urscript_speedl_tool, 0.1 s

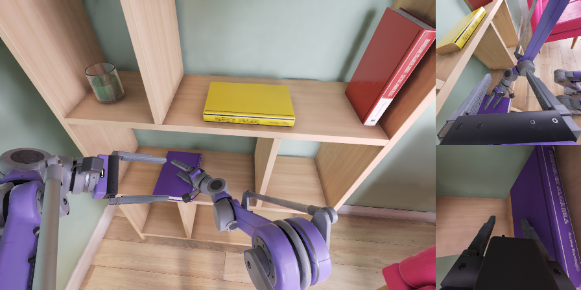R -168 698 534, -72 29 64, 22 96 -18, 58. L -132 413 287, 80 51 32, 16 33 -93, 80. Head 6 46. Camera 1292, 0 72 69, 100 0 0

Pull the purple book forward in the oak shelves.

speedl(in_tool([-0.103, 0.018, -0.074, 0.00, 0.00, 0.00]), a=5) # right
rq_move(51) # right
speedl(in_tool([0.000, 0.000, 0.000, 0.00, 0.00, 0.00]), a=5) # left
rq_move(0) # left
set_head([0.00, 0.00])
